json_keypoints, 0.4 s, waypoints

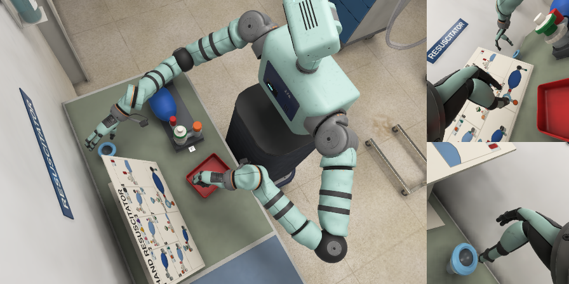R 698 -159 134, 45 7 -89, 86 24 45, 77, tips 12 -5 104, 20 84 105, 6 84 105. L 464 127 137, 40 -11 -91, -74 55 -39, 13, tips 13 -22 105, 13 -57 105, 6 -37 62. Base. Camera 626 348 1156, -25 -30 -92, -88 47 8
{"right": {"points": [644.1, -166.8, 240.5, 657.0, -170.6, 111.8, 739.8, -147.1, 155.7], "thumb": [12.2, -5.3, 104.4], "index": [20.1, 83.9, 105.1], "middle": [5.8, 83.7, 105.0]}, "left": {"points": [416.4, 140.1, 246.4, 452.1, 135.9, 130.8, 476.1, 117.9, 143.4], "thumb": [12.8, -21.8, 104.8], "index": [12.9, -57.0, 105.5], "middle": [5.6, -37.0, 61.8]}, "base": [0.0, 0.0, 0.000]}

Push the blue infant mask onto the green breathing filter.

{"right": {"points": [664.4, -160.3, 228.5, 662.3, -166.5, 99.4, 749.4, -143.1, 132.6], "thumb": [12.3, -5.2, 104.4], "index": [19.7, 83.6, 104.9], "middle": [5.8, 83.1, 105.0]}, "left": {"points": [416.5, 141.6, 246.0, 452.2, 135.9, 130.4, 476.4, 118.2, 143.3], "thumb": [13.4, -22.0, 104.8], "index": [12.6, -57.3, 105.4], "middle": [5.5, -36.7, 61.1]}, "base": [-0.1, 0.0, 0.000]}
